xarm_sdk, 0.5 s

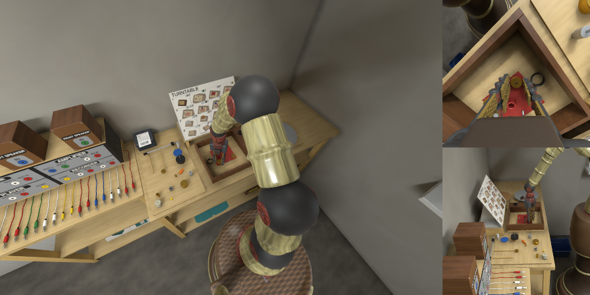R 526 -41 65, 0 0 -100, 58 82 0, 31. Base. Camera 45 161 899, 54 -24 -80, -41 -91 0
arm.set_servo_cartesian([525.7, -41.1, 65.4, -179.8, -0.2, 144.8])
arm.set_gripper_position(202)
base.move(0.0, 0.0, 0.0)

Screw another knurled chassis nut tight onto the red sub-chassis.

arm.set_servo_cartesian([525.8, -40.6, 65.1, -179.8, -0.2, 144.8])
arm.set_gripper_position(138)
